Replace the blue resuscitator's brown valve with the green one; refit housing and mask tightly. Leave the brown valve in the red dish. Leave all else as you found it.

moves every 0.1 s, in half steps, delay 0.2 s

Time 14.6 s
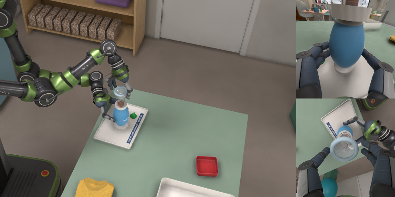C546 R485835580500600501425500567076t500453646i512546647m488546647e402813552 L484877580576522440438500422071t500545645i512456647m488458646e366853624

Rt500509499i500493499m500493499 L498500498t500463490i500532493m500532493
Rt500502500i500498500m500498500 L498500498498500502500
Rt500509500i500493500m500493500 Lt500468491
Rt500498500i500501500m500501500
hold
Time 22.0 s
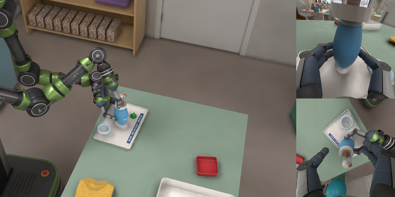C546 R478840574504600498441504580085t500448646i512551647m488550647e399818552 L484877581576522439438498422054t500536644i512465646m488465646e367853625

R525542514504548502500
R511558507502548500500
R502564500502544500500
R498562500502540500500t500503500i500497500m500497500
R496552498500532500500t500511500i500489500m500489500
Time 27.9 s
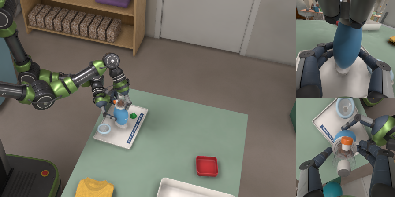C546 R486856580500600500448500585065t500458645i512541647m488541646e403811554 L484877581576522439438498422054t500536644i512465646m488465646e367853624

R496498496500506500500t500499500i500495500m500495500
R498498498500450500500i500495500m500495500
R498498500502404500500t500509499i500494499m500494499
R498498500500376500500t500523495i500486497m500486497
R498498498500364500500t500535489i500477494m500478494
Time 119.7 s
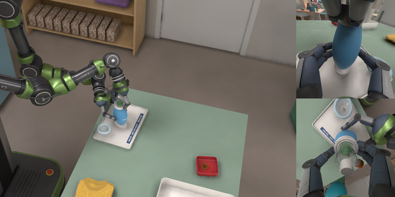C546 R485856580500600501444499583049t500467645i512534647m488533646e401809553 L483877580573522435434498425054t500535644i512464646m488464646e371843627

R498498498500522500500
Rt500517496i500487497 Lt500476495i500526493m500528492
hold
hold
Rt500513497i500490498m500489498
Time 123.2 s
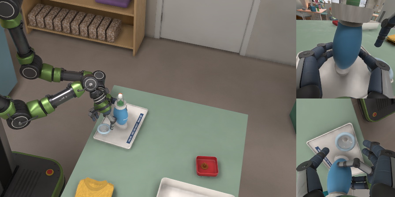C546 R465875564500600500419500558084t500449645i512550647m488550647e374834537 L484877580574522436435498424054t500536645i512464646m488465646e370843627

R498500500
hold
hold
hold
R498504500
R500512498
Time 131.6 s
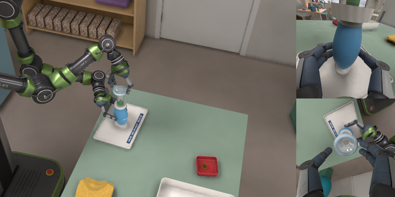C546 R485829580500600500419500558061t500460645i512539647m488539647e401808553 L484877580574522436435498424054t500535645i512464645m488465645e370843627

Rt500515497i500488498m500488498
Rt500504500i500497500m500497500
Rt500506499i500495499m500495499
R498500498t500496501i500501501m500501501
R498506498
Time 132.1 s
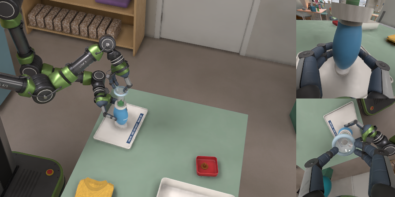C546 R485829580500600500419500558039t500473645i512529646m488529646e401808553 L484877580574522436435498424054t500535645i512464645m488465645e370843627

R498512498
R498520498
R498528498t500498501
R498534498500500502500i500499500
R498542498t500497501
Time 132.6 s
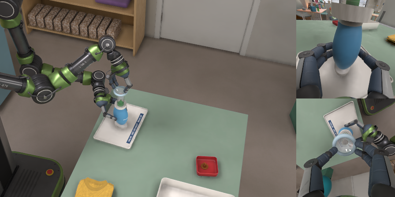C546 R485829580501600500419501558042t500471645i512530646m488530647e401809553 L484877580574523437435498424054t500535645i512464645m488464645e371843627

R498544498
R498544500i500498501
R498542500t500497502
R498536500t500495502i500501502m500502500
R498524500t500494502
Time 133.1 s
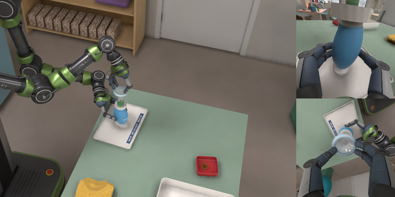C546 R485830580501600500419501558042t500470645i512530645m488529646e401808553 L484877580574523437435499424055t500535645i512463645m488462645e371843627

R498512500t500494502m500503501
R498500500t500494502i500503503m500504501
R496492500t500491502i500508503m500505501
R496490498t500481501i500519502m500512500
R496490498t500478499i500517500m500513500
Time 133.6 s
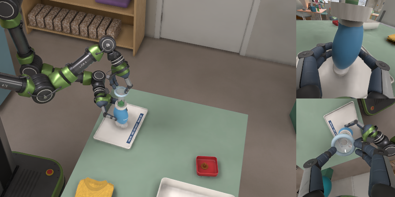C546 R485829580500600500419500558048t500467646i512531648m488532647e401808553 L484877580574523437435499424055t500535645i512463645m488462645e371843627

Rt500487498i500511498
Rt500499499i500504499
Rt500505500i500500499
Rt500505500
hold
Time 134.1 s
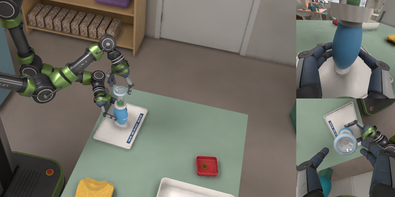C546 R485828580500600500419500558078t500451646i512546647m488545647e401808553 L484877581574523437435498424054t500535645i512464645m488463645e370843627

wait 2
R496502498
R498506498
R498514498
R498520498
R496524496
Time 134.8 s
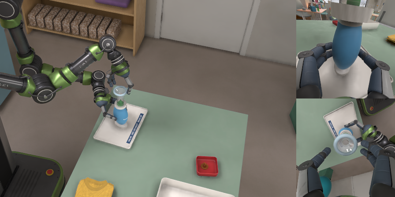C546 R485829580500600500419500558075t500453645i512545647m488545647e401808553 L484877581574523437435498424054t500535645i512464645m488464645e370843627

R496524498t500504500i500496500m500496500
R498516498t500512500i500488500m500488500
R498508498t500512500
Rt500503500i500498500m500498500
Rt500505499i500497499m500498499
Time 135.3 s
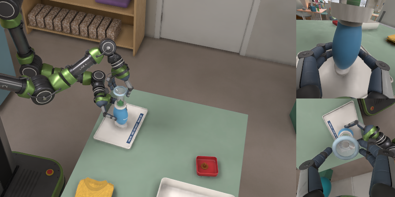C546 R485833580500600500419500558061t500460646i512539647m488538647e400810553 L484877581574523437435498424054t500535645i512464645m488464645e370843627

Rt500508499i500494499m500495499
hold
Rt500509499i500491499m500493499
R498496500t500509499m500492499
R498494500i500491499
Rt500509499
hold
R496494498
hold
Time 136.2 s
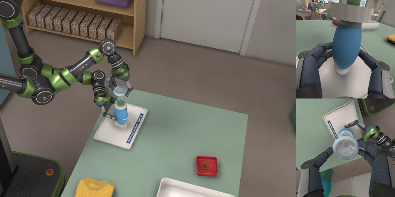C546 R485833580500600500419500558058t500462645i512537647m488537646e400810553 L484877581574523436435498424054t500535645i512464645m488464645e370843627

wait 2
Rt500507499i500494499m500495499 Lt500471491i500523496m500525495
Rt500502500i500498500m500498500
Rt500499500i500501500m500501500
R498494498t500498500i500502500m500502500 Lt500478494i500517497m500519497
R498490498t500497500i500504500m500504500 Lt500492499i500506499m500507499
R498484498t500496500i500504500m500505500 Lt500501500i500499500m500499500
R496476498502500498500t500488500i500511500m500512500 Lt500502500i500498500m500498500
R494468496502500494500t500488500i500511500m500512500 Lt500502500i500497500m500497500
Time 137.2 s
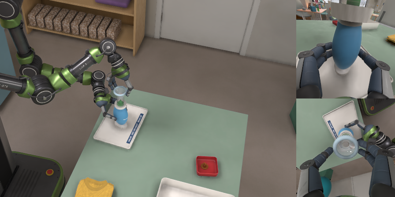C546 R485832580500600500419500558065t500459645i512541647m488540647e400809553 L484877581574523437435498424057t500537645i512462646m488463646e370843627

R489462493505500488500m500509500 Lt500503500i500497500m500497500
R481460490508502481500 L498496498t500513500i500488500m500488500
R469462487510502473500 Lt500523499i500478500m500479500
R457466484513502465500 Li500484501m500485501
R445472479513502461500 L496496500t500510500i500492500
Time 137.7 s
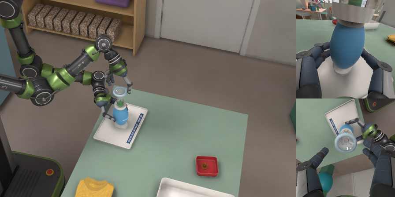C546 R483825579510599504419505559087t500447645i512551647m488551647e397813551 L484877581574523436435498424082t500549645i512451646m488451646e370843627

R434478474515500459500 L494496502t500501500m500499500
R420482469515500459500 L489496509502500498500t500497501
R412488467515498459500 L481496516i500501500m500501500
R411492465515498463500 L465490529506502500500
R418496467513498469500 L450482542508502505500
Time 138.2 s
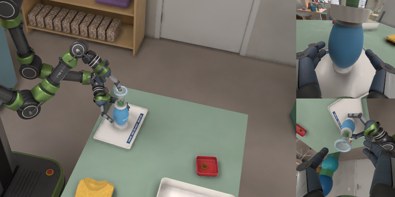C546 R471820574538591515424522561087t500447645i512552647m488551647e379829544 L483876582574523436435498424098t500558645i512443646m488443646e369843627

R436498475510498477500 L435468555513502511500
R455498482505498484500 L429458562517500517500
R477498490 L431450561520500522500
L439448555522500524500
R496500498 L455458540518500520500
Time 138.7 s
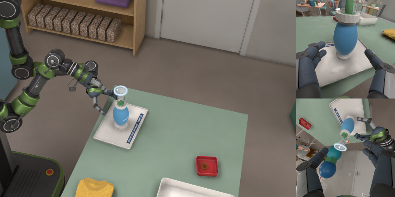C546 R458819569553582522427530561087t500447645i512552647m488551647e363838535 L470870593571535438434500424097t500558645i512443646m488443647e357843626

L472468528513500515500
L485482513
hold
L496496500
hold
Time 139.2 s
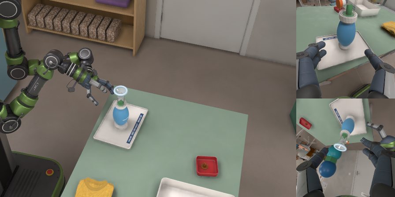C546 R458819568553582522427530561087t500447645i512552647m488551647e363838535 L464864599566547442435499424097t500558645i512443646m488443647e354843625

hold
hold
hold
hold
hold
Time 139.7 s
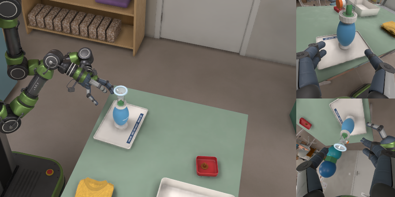C546 R458819568552582522427530561087t500447645i512552647m488551647e363838535 L464864599566547442434499424097t500558645i512443646m488443647e354843625

hold
hold
hold
hold
hold
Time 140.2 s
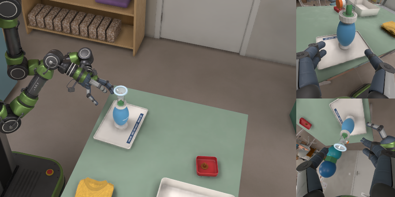C546 R458819568552582522427530561087t500447645i512552647m488551647e363838535 L464864599566547442434499424097t500558645i512443646m488443647e354843625

done
